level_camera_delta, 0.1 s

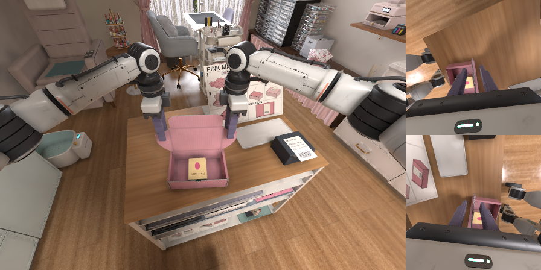R 96 429 408, 0 100 -3, 6 -3 -100, 40. L -143 427 396, 0 100 -4, -6 4 100, 40. Base. Head -3 48. Camera 1303, 0 74 67, 100 0 0

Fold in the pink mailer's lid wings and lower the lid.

R500499501500500500460 L499500500500500500460
